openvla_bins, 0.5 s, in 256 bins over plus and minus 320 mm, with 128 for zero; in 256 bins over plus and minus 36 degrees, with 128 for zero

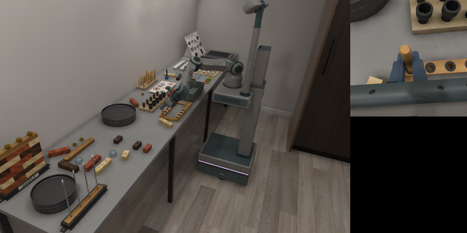R -96 -67 1930, -67 45 59, 40 -45 80, 11. Base. Camera 980, 3 -87 -50

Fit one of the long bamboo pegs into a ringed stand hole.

128 131 130 128 128 128 0 128 128 128
